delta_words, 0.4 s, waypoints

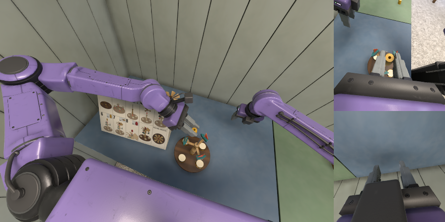R 369 538 313, 10 96 24, -92 0 38, 49. L 101 422 199, 71 64 -29, -37 0 -93, 23. Base. Head 17 56. Camera 711, 0 83 56, 100 0 0

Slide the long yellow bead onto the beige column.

R right 1 cw 1 L left 2 down 3 away 7 tipaway 0 close 6 B500500500 E500500
